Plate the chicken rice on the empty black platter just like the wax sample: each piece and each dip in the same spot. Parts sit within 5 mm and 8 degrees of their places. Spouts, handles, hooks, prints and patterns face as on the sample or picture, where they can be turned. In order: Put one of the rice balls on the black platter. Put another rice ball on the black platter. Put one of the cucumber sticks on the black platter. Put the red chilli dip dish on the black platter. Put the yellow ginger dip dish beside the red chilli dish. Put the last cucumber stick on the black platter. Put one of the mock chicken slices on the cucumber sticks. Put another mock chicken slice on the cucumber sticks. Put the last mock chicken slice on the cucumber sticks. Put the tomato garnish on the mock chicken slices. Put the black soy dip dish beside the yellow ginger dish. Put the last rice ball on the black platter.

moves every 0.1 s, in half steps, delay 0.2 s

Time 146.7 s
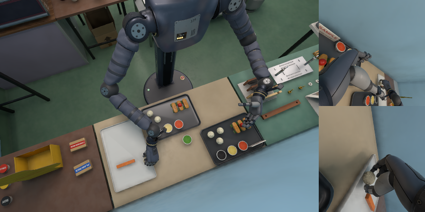C572 R482753247446577466553500415023t515520624i515572626m506544574r490540566l479539560e435696334 L608705303409491460465464586096t515512623i521394624m504394625r487393622l472396602e632707424

Rt501504499i501495499m500500498r500500498l500500498
Rm500500497r500500497
R500496500t500507499i500493499m500500497l500500497
R499472503501498502500m500500497r500500497
R501446509500494500500t500507499i500494499m500500497r500500497l500500498
R506432529500486500500m500500497r500500497l500501498
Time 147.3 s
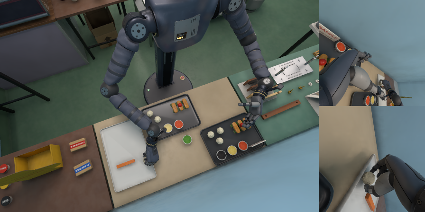C572 R482753247446577466553500415021t515521624i515569626m506544571r490540564l479539558e435696334 L608705303409491460465464586096t515512623i521394624m504394625r487393622l472396602e632707424

R510434555500478500500i501493498m500500497r500501498
R514458581500472500500t500507499r500501498l500501498e437460524
R518486599500468500500e439464530
R521500607500466500500
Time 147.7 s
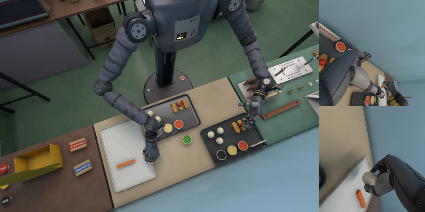C572 R484740253450577460562500421020t515521624i515569626m506544568r490540561l478540555e426690335 L608705303409491460465464586096t515512623i521394624m504394625r487393622l472396602e632707424

R521502607500464500500
R520500605500464500500
R520502605501464502500
R520502605501464502500
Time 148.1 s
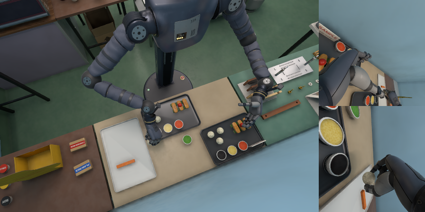C572 R488738275461576448580499440020t515521624i515569625m506544567r490541559l478541554e414683342 L608705303409491460465464586096t515512623i521394624m504394625r487393622l472396602e632707424

R520502605502464499500
R520502605502464499500
R518502603500464500500
R517508602500468500500
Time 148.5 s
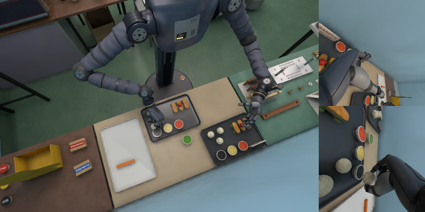C572 R493738298477576440593500464020t515521624i515569625m506544567r490541559l478541554e407676349 L608705303409491460465464586096t515512623i521394624m504394625r487393622l472396602e632707424

R517516593500470500500
R511536564500476500500
R505554532503482501500
R502550511503488501500
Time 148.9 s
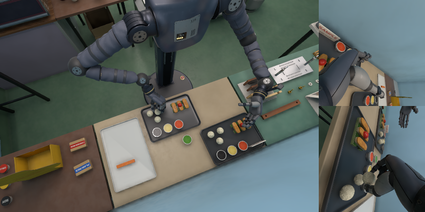C572 R498740320492576436599500488020t515521624i515569625m506544567r490541559l478541554e403673353 L608705303409491460465464586096t515512623i521394624m504394625r487393622l472396602e632707424

R499532503500494500500
R498516501
hold
hold
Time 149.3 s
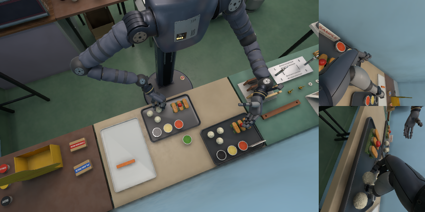C572 R499750325498576436600500498020t515521624i515569625m506544567r490541559l478541554e404676356 L608705303409491460465464586096t515512623i521394624m504394625r487393622l472396602e632707424

hold
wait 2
R503504501
R504508500
R503510501e504504495
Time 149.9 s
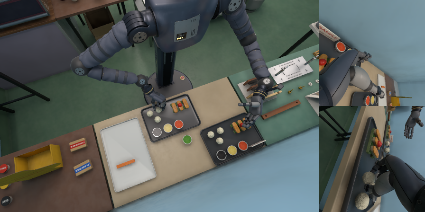C572 R499750325499576436600500498020t515521624i515569625m506544567r490541559l478541554e404677356 L608705303409491460465464586096t515512623i521394624m504394625r487393622l472396602e632707424

R500508500
hold
hold
hold
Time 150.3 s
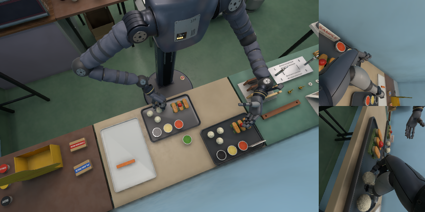C572 R499752325498576435600500498020t515521624i515569625m506544567r490541559l478541554e404678355 L608705303409491460465464586096t515512623i521394624m504394625r487393622l472396602e632707424

Rt500503500i500497500
R500498500t499500500i500499500
Rt500499500i500501500
R500498500t500497500i500503500
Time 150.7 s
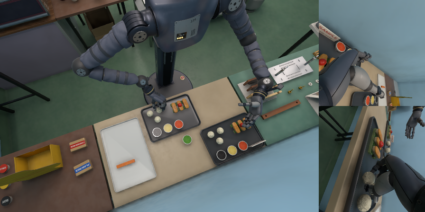C572 R499752325499576436600500498021t515521625i515569626m506544567r490541559l478541554e405678355 L608705303409491460465464586096t515512623i521394624m504394625r487393622l472396602e632707424

R500492500t500496500i500504500
R500484500t500493500i500509500m500500502r500500502l500500501
R504464500500498500500t500486500i500516500m500500505r500499504l500500502
R513446499500496500500i500515500m500500506r500499504l500500503
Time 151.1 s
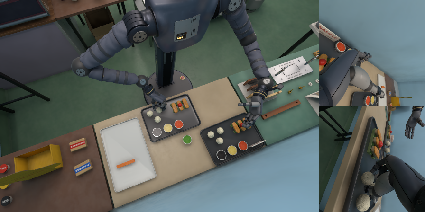C572 R499751325499577436600500498026t514517625i515573626m506544567r490541559l478541554e404677355 L608705303409491460465464586096t515512623i521394624m504394625r487393622l472396602e632707424

R541438494500488500500t501492500r500500504l500500502
R568438489500480500500m500500503r500500502l500500502
R588446486500476500500r500500502
R596456484500474500500
